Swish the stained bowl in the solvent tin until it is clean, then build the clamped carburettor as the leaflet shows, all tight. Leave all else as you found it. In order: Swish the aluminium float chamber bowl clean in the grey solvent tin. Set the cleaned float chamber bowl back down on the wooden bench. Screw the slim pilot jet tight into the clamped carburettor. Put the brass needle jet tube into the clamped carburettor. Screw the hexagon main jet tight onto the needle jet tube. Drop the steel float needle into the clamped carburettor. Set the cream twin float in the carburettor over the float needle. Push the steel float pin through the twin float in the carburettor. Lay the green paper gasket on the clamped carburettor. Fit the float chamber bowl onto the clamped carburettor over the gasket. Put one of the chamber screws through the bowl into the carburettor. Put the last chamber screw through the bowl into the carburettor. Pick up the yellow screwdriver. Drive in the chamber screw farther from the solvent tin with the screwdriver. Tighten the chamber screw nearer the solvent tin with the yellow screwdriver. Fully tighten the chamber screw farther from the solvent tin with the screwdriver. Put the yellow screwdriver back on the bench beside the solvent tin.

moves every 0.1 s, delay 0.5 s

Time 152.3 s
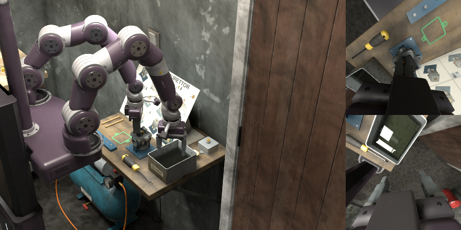C534 R501775594500600500600500490080e471655580 L464791652500600500504500600006e431672645

L498500500501562500500
L498500500501562500500
L498500500500562500500
L498500500500561500500
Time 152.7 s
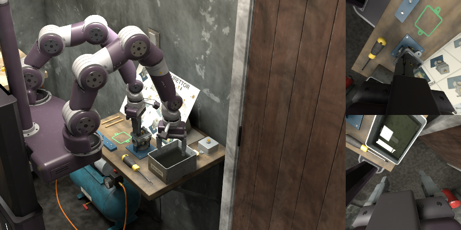C534 R501775594500600500600500490080e471655580 L464791652500600500544500590006e431672645

L498500500501561500500
L498500500501562500500
L498500500501562500500
L498500500501561500500
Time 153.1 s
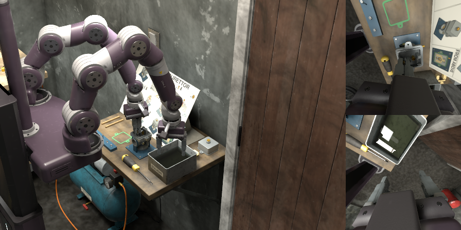C534 R501775594500600500600500490080e471655580 L464791652500600500597500522006e431672645

L498500500501561500500
L498500500501562501500
L498500500501562501500
L498500500501562500500
